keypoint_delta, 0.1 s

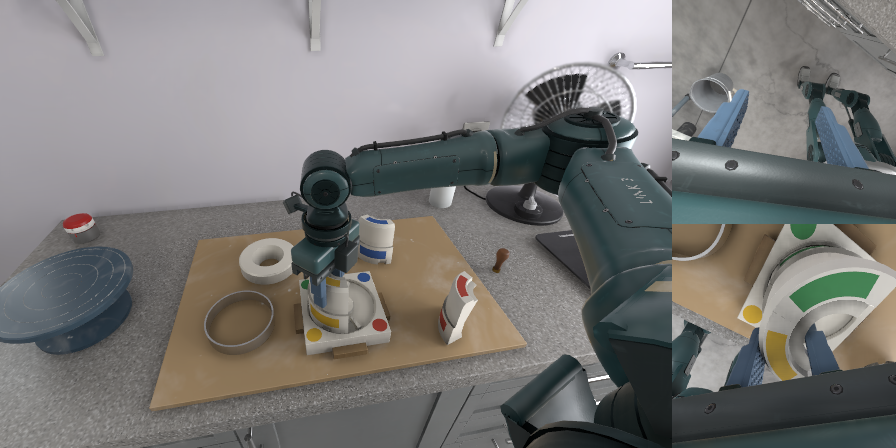R -13 397 349, 0 100 0, 58 0 82, 36. L -470 235 -13, 0 100 -1, 87 0 50, 69. Base. Camera 516, 0 59 80, 100 0 0

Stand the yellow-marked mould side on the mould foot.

R500501500494500491506500509 L500500500500500499500501500 B500500500
